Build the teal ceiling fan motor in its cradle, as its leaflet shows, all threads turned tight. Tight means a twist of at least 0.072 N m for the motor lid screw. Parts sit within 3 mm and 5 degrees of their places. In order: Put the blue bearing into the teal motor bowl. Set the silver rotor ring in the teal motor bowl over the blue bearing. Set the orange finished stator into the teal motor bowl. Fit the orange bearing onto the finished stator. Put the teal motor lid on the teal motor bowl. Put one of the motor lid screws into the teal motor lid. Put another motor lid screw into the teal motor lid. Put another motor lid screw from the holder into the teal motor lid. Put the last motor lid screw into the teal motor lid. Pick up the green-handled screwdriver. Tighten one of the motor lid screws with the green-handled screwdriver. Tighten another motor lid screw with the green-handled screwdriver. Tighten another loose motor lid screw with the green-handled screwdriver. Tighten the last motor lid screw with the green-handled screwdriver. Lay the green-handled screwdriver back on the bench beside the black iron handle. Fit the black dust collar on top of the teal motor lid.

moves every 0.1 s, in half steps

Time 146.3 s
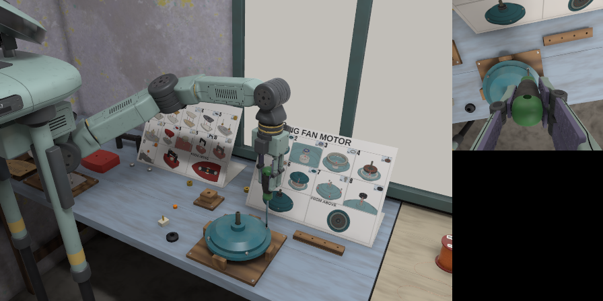C528 R529646471500600500568500426031e457602523

R502508499500618500500
R502504499500620500500
R502504499500620500500
R500504500498620500500
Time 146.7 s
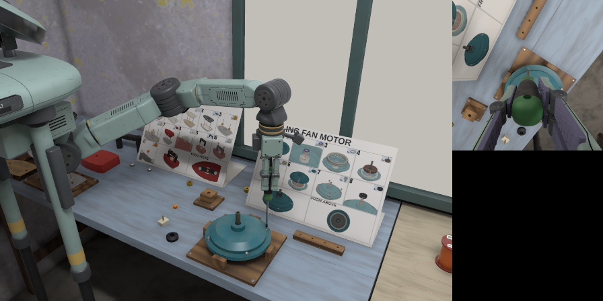C528 R529646471500600500490500400031e458605523

R500504500498618500500
R500504498500620500500
R500504498500620500500
R500504498500618500500
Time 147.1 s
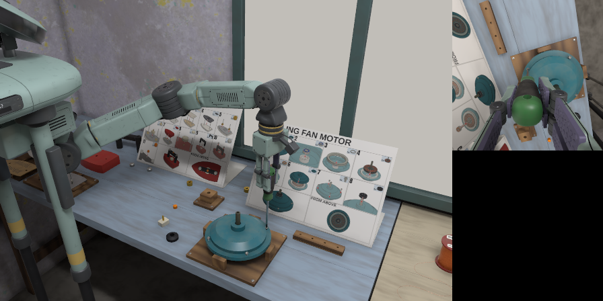C528 R529646471500600500420500440031e459607523

R500504500500618500500
R500504498500620500500
R500504498500620500500
R500504500500622500500
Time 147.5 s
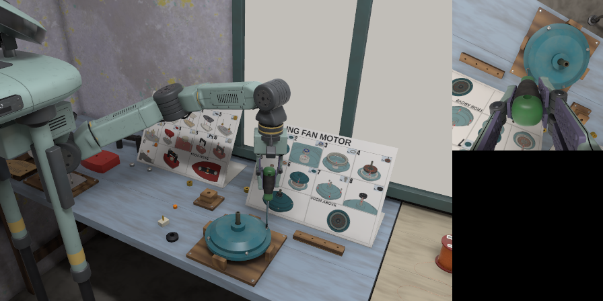C528 R529646471500600500402500519031e459609523

R500504500500618500500
R500504500500620500500
R500504500500620500500
R500504500500612500500
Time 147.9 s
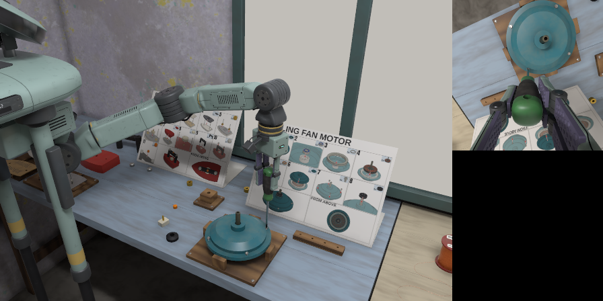C528 R529646471500600500448500585031e460611524

R500504500500574500500
hold
hold
hold
R500498500
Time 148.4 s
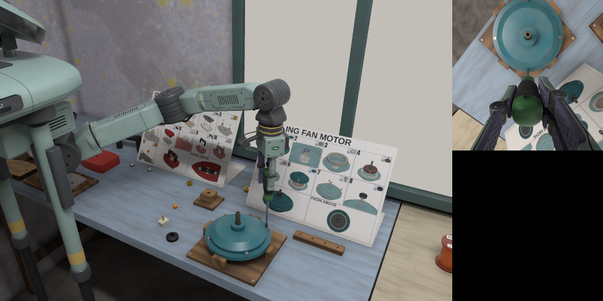C528 R528646471500600500477500597031e460611523

R500492500500494500500
R502492500500452500500
R500494500500406500500
R500498500500382500500
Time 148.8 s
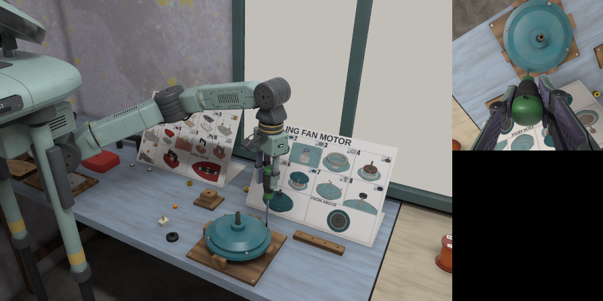C528 R529645471500600500439500580031e460610523

R502498500500378500500
R502500500500374500500
R500500500500376500500
R500500500500378500500
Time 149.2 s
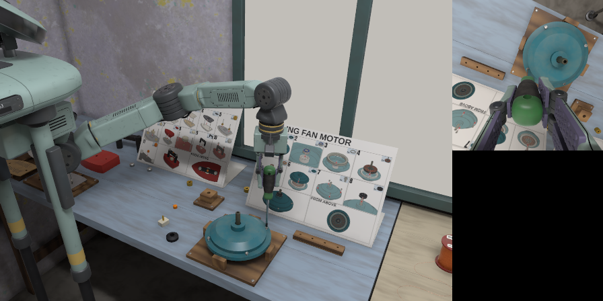C528 R529645471500600500400500504031e459608523

R501498502500378500500
R501498502500376500500
R500498500500376500500
R500500500500378500500
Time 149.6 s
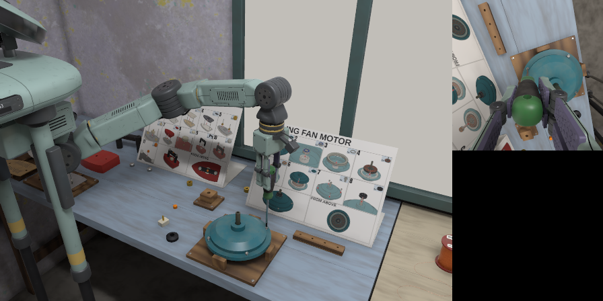C528 R529645471500600500433500426031e458606523

R500500502500374500500
R500500502500376500500
R500500502500376500500
R498500500500376500500
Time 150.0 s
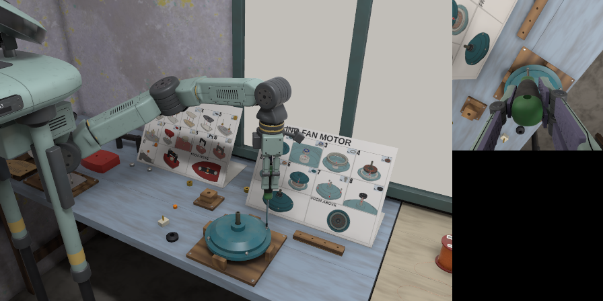C528 R529645471500600500513500401031e457603523

R498500500500376500500
R498498500500374500500
R500498500500376500500
R498500500500376500500
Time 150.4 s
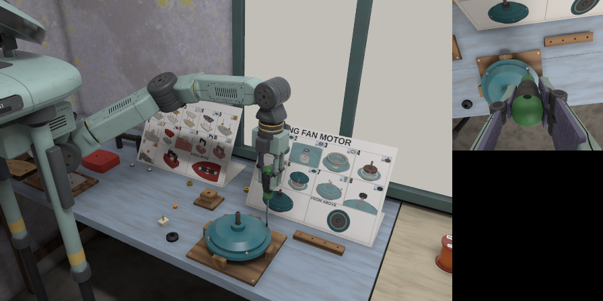C528 R529645471500600500585500447031e456600522

R498500500500378500500
R498500500500374500500
R500500500500382500500
R500506498500424500500
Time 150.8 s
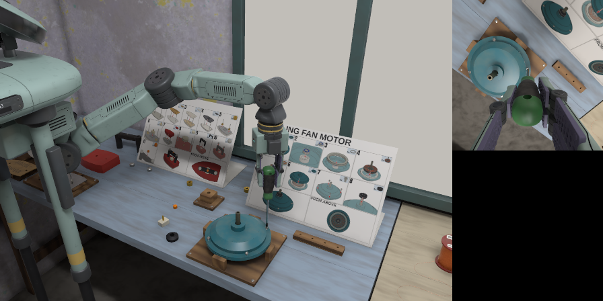C528 R528645471500600500596500526031e455597522

R500512500500478500500
R500510500500542500500
R501506502500594500500
R501506502500620500500
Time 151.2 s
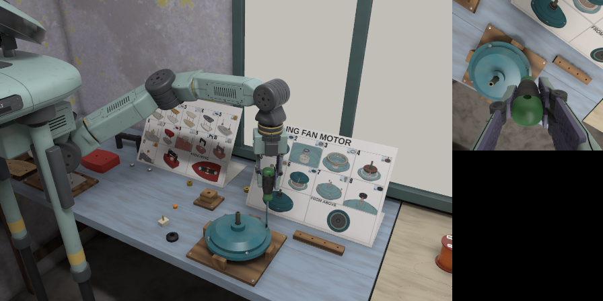C528 R528646471500600500600500491031e455598522

R501504502500628500500
R502504500500628500500
R502504500500628500500
R502504500500626500500
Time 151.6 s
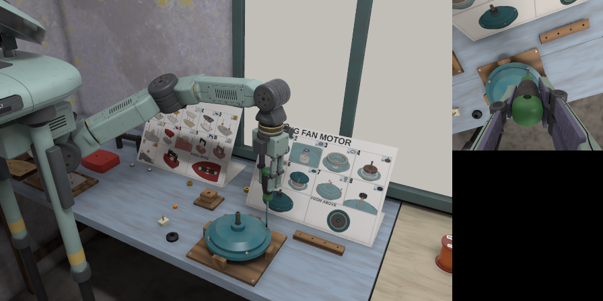C528 R529646471500600500556500417031e456601523

R502504500498628500500
R502504500498626500500
R502504499500624500500
R502504499500626500500
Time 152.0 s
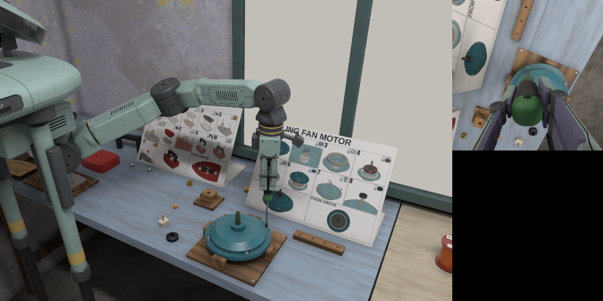C528 R529646471500600500473500404031e458604523

R502504499500628500500
R502504500498626500500
R500504500500626500500
R500504498500626500500
